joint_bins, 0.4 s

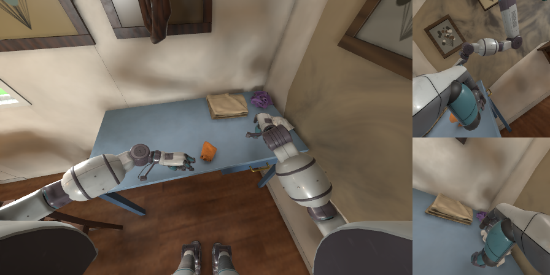R joints 9 32 -13 124 -2 -68 45, 617 -279 964, 37 -2 -93, 90 -23 37, 70, tips 22 13 153, 30 103 154, 5 103 154. L joints 24 56 -52 112 122 -38 -84, 415 79 881, 4 -56 -83, -6 83 -56, 0, tips 30 -54 100, 26 -59 153, 8 -55 93. Torso joints 569. Base. Head 0 52. Camera 101 0 1542, 62 0 -79, 0 -100 0

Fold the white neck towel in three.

111 124 148 133 116 124 128 149 128 128 128 128 128 128 128 128 128 129 128 128 129 128 128 128 0 128 128 128 128 128 128 128 128 128 127 128 128 128 128 128
